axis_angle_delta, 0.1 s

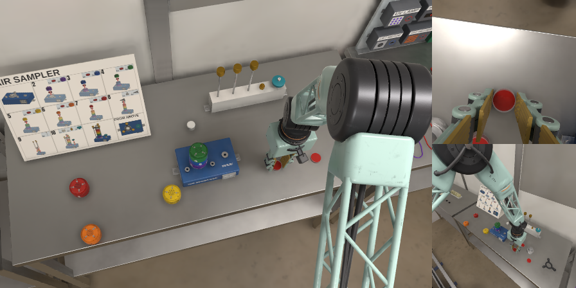R 748 -244 895, 0 0 -100, 0 100 0, 37. Base. Camera 318 148 2151, 39 -15 -91, -25 -97 5

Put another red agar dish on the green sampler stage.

position: 0.1 0.4 3.8; rotation: 0.36 0.93 -0.09 0.1; gripper: 3.2
base: 0.0 0.0 0.0
